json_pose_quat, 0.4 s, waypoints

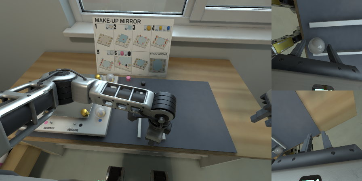R 301 -384 156, 0 0 -100, -30 -95 0, 30. L 273 -53 35, -1 0 -100, 96 -28 -1, 68. Base. Head 5 52. Camera 115 6 509, 61 5 -79, 8 -100 0
{"right": {"position": [0.301, -0.384, 0.156], "rotation": [0.000, 0.989, -0.150, 0.000], "gripper": 0.030}, "left": {"position": [0.273, -0.053, 0.035], "rotation": [0.003, -0.800, -0.600, 0.002], "gripper": 0.068}, "base": [0.000, 0.000, 0.000], "head": [0.079, 0.907]}

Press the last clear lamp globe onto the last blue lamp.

{"left": {"gripper": 0.031}}
